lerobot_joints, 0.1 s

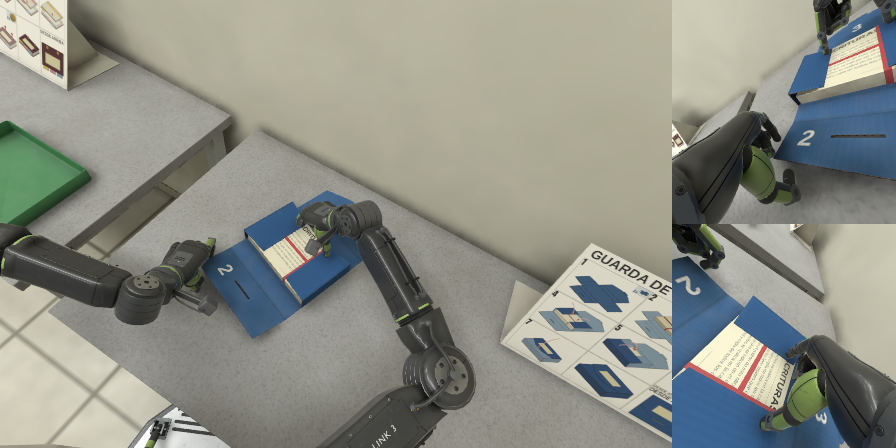R joints 90 51 -84 86 98 -60 -16, 564 -222 43, 0 -1 -100, 67 74 -1, 65, tips 15 -9 123, 15 100 125, 6 44 74, -10 40 66, -22 39 60. L joints 96 23 -101 123 -140 86 -80, 451 6 15, 22 -3 -98, -97 11 -22, 28, tips 17 -18 106, 16 -77 108, 6 -44 75, -10 -40 66, -21 -39 60. Torso joints 309. Base. Camera 144 -224 751, 55 -6 -83, 11 -98 14
{"right_j1.pos": 89.9, "right_j2.pos": 51.5, "right_j3.pos": -84.1, "right_j4.pos": 85.8, "right_j5.pos": 98.3, "right_j6.pos": -60.2, "right_j7.pos": -15.6, "right_grip.pos": 68, "right_thumb_x.pos": 15.4, "right_thumb_y.pos": -8.5, "right_thumb_z.pos": 123.3, "right_index_x.pos": 15.4, "right_index_y.pos": 99.9, "right_index_z.pos": 125.3, "right_middle_x.pos": 6.2, "right_middle_y.pos": 43.6, "right_middle_z.pos": 74.2, "right_ring_x.pos": -9.8, "right_ring_y.pos": 40.1, "right_ring_z.pos": 66.2, "right_little_x.pos": -21.7, "right_little_y.pos": 39.4, "right_little_z.pos": 59.8, "left_j1.pos": 95.8, "left_j2.pos": 23.1, "left_j3.pos": -100.9, "left_j4.pos": 123.2, "left_j5.pos": -139.9, "left_j6.pos": 85.9, "left_j7.pos": -79.9, "left_grip.pos": 29, "left_thumb_x.pos": 16.8, "left_thumb_y.pos": -17.6, "left_thumb_z.pos": 106.5, "left_index_x.pos": 16.0, "left_index_y.pos": -76.8, "left_index_z.pos": 107.6, "left_middle_x.pos": 6.3, "left_middle_y.pos": -43.5, "left_middle_z.pos": 74.5, "left_ring_x.pos": -9.6, "left_ring_y.pos": -40.4, "left_ring_z.pos": 65.9, "left_little_x.pos": -21.5, "left_little_y.pos": -39.4, "left_little_z.pos": 59.8, "t1.pos": 309.0, "forward.pos": 0.0, "left.pos": 0.0, "turn_left.pos": 0.0}

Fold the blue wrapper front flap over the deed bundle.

{"right_j1.pos": 88.7, "right_j2.pos": 51.5, "right_j3.pos": -84.8, "right_j4.pos": 85.7, "right_j5.pos": 98.0, "right_j6.pos": -59.7, "right_j7.pos": -16.0, "right_grip.pos": 52, "right_thumb_x.pos": 15.3, "right_thumb_y.pos": -3.1, "right_thumb_z.pos": 124.5, "right_index_x.pos": 16.6, "right_index_y.pos": 91.9, "right_index_z.pos": 127.1, "right_middle_x.pos": 6.3, "right_middle_y.pos": 43.6, "right_middle_z.pos": 74.3, "right_ring_x.pos": -10.4, "right_ring_y.pos": 40.2, "right_ring_z.pos": 66.4, "right_little_x.pos": -21.5, "right_little_y.pos": 39.4, "right_little_z.pos": 59.8, "left_j1.pos": 95.1, "left_j2.pos": 21.7, "left_j3.pos": -101.7, "left_j4.pos": 120.6, "left_j5.pos": -141.4, "left_j6.pos": 84.8, "left_j7.pos": -80.4, "left_grip.pos": 29, "left_thumb_x.pos": 16.0, "left_thumb_y.pos": -17.0, "left_thumb_z.pos": 106.3, "left_index_x.pos": 15.9, "left_index_y.pos": -76.7, "left_index_z.pos": 107.6, "left_middle_x.pos": 6.2, "left_middle_y.pos": -43.6, "left_middle_z.pos": 74.1, "left_ring_x.pos": -9.6, "left_ring_y.pos": -40.4, "left_ring_z.pos": 65.9, "left_little_x.pos": -21.3, "left_little_y.pos": -39.4, "left_little_z.pos": 59.9, "t1.pos": 308.7, "forward.pos": -0.1, "left.pos": 0.1, "turn_left.pos": 0.0}
